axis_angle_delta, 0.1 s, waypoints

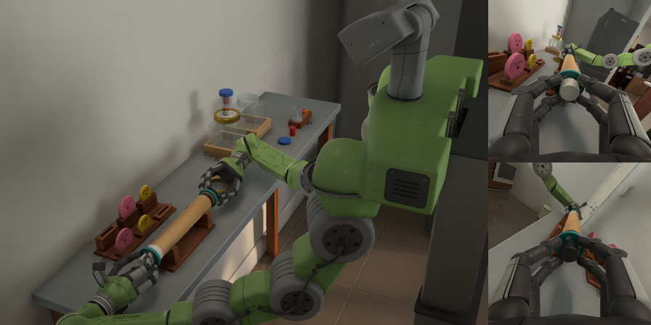R 570 -169 65, -1 99 -10, 77 7 63, 22, tips 19 -19 146, 18 19 147, -18 19 146, -18 -19 146. L 566 168 65, 0 -100 0, -95 0 32, 22, tips 18 19 147, 18 -18 146, -18 -18 146, -18 19 146. Base. Camera -152 1009 955, 40 -77 -50, -89 -45 -2

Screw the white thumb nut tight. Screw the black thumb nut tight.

right position: 0.0 0.0 -0.1; rotation: 0.01 -0.99 0.11 55.0; gripper: 2.3; thumb: 0.0 -0.1 0.0; index: 0.0 0.1 0.0; ring: 0.0 0.0 0.0
left position: 0.0 0.0 0.0; rotation: 0.00 1.00 0.00 54.9; gripper: 2.1; index: 0.0 0.0 0.0; middle: 0.0 0.0 0.0; ring: 0.0 0.0 0.0
base: 0.0 0.0 0.0
